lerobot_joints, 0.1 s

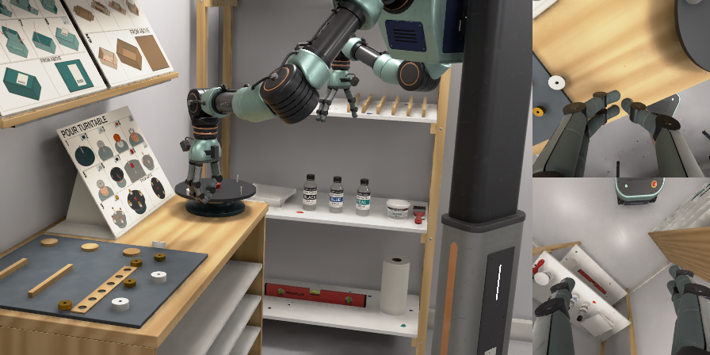R joints 37 -7 72 -6 -109 -88, 595 -182 226, 0 0 -100, 0 100 0, 126, tips 0 -75 146, 12 74 147, -12 74 147. L joints -10 46 95 45 -83 102, 376 469 106, 0 0 -100, 15 -99 0, 1, tips 0 9 145, 12 -9 147, -12 -9 147. Torso joints 936. Base. Camera -1065 1407 595, 76 -60 -25, -61 -79 3
{"right_j1.pos": 36.6, "right_j2.pos": -7.2, "right_j3.pos": 72.2, "right_j4.pos": -6.2, "right_j5.pos": -108.9, "right_j6.pos": -87.8, "right_grip.pos": 100, "right_thumb_x.pos": 0.0, "right_thumb_y.pos": -74.9, "right_thumb_z.pos": 145.6, "right_index_x.pos": 11.5, "right_index_y.pos": 73.6, "right_index_z.pos": 146.7, "right_middle_x.pos": -11.5, "right_middle_y.pos": 73.6, "right_middle_z.pos": 146.7, "left_j1.pos": -10.0, "left_j2.pos": 45.5, "left_j3.pos": 94.8, "left_j4.pos": 45.0, "left_j5.pos": -83.1, "left_j6.pos": 102.2, "left_grip.pos": 1, "left_thumb_x.pos": 0.0, "left_thumb_y.pos": 8.6, "left_thumb_z.pos": 145.2, "left_index_x.pos": 11.5, "left_index_y.pos": -9.3, "left_index_z.pos": 146.5, "left_middle_x.pos": -11.5, "left_middle_y.pos": -9.2, "left_middle_z.pos": 146.7, "t1.pos": 936.4, "forward.pos": 0.0, "left.pos": 0.0, "turn_left.pos": 0.0}

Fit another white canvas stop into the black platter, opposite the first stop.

{"right_j1.pos": 36.7, "right_j2.pos": -7.2, "right_j3.pos": 72.1, "right_j4.pos": -6.1, "right_j5.pos": -108.9, "right_j6.pos": -87.7, "right_grip.pos": 100, "right_thumb_x.pos": 0.0, "right_thumb_y.pos": -74.9, "right_thumb_z.pos": 145.6, "right_index_x.pos": 11.5, "right_index_y.pos": 73.6, "right_index_z.pos": 146.8, "right_middle_x.pos": -11.5, "right_middle_y.pos": 73.6, "right_middle_z.pos": 146.8, "left_j1.pos": -10.0, "left_j2.pos": 45.5, "left_j3.pos": 94.7, "left_j4.pos": 45.1, "left_j5.pos": -83.0, "left_j6.pos": 102.1, "left_grip.pos": 0, "left_thumb_x.pos": 0.0, "left_thumb_y.pos": 9.7, "left_thumb_z.pos": 145.2, "left_index_x.pos": 11.5, "left_index_y.pos": -10.3, "left_index_z.pos": 146.5, "left_middle_x.pos": -11.5, "left_middle_y.pos": -10.2, "left_middle_z.pos": 146.7, "t1.pos": 936.4, "forward.pos": 0.1, "left.pos": -0.1, "turn_left.pos": 0.0}
